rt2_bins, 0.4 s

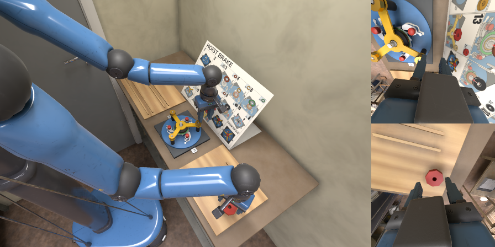R 433 -433 67, 0 0 -100, 39 -92 0, 60. L 557 -90 92, -7 -2 -100, 98 -18 -6, 35. Base. Camera 210 -524 790, 30 52 -80, 86 -51 -1

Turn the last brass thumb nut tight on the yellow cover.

0 128 128 128 128 128 128 91 107 111 129 137 104 127 163 128 128 128
